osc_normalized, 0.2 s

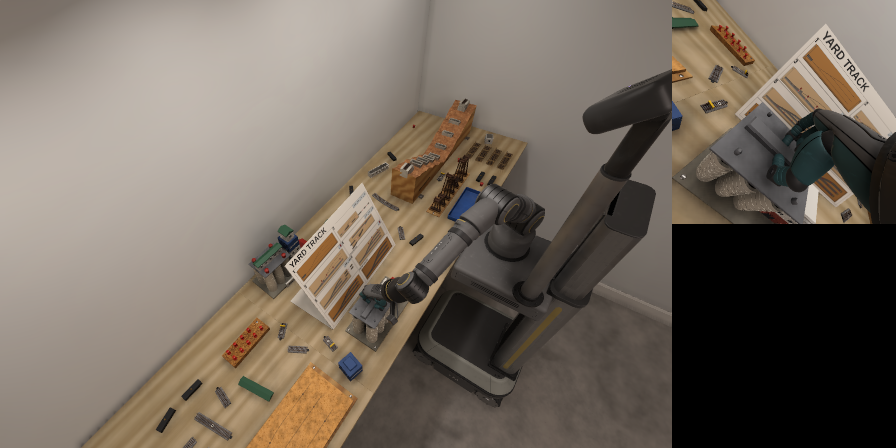R 309 491 141, 2 2 -100, 100 0 2, 7, tips 14 25 90, 15 51 92, 5 38 53. Base. Camera 49 900 1091, 44 -48 -76, -80 -60 -8

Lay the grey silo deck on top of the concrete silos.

[0.000, 0.003, 0.002, -0.006, -0.003, -0.004, 1.00, 0.000, 0.000, 0.000, 0.000, 0.000, 0.000, 0.000, 0.000, 0.000, 0.000, 0.000, 0.000]
